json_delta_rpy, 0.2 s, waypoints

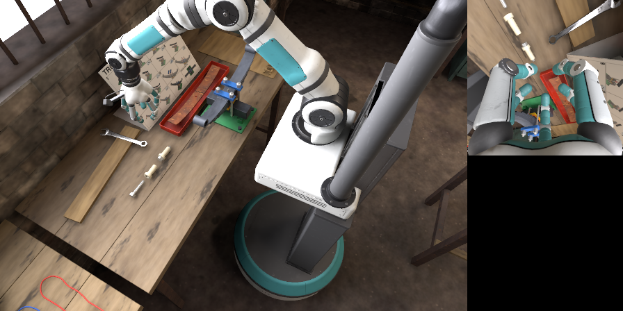R 635 109 1049, -5 0 -100, 18 -98 -1, 52, tips 0 -34 147, 32 -11 147, 20 27 147, -20 28 147, -33 -10 147. Base. Camera 26 626 1923, 24 -48 -85, -90 -44 0

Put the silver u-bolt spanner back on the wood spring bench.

{"arm": {"position": {"x": 23.3, "y": 24.7, "z": -37.0}, "rotation": {"roll": 0.4, "pitch": 0.1, "yaw": 9.9}, "thumb": {"thumb_x": 0.0, "thumb_y": -0.2, "thumb_z": 0.0}, "index": {"index_x": -0.1, "index_y": 0.3, "index_z": -0.2}, "middle": {"middle_x": -0.5, "middle_y": -0.6, "middle_z": -0.2}, "ring": {"ring_x": 0.2, "ring_y": -0.7, "ring_z": -0.2}, "little": {"little_x": 0.7, "little_y": 0.3, "little_z": -0.2}}}
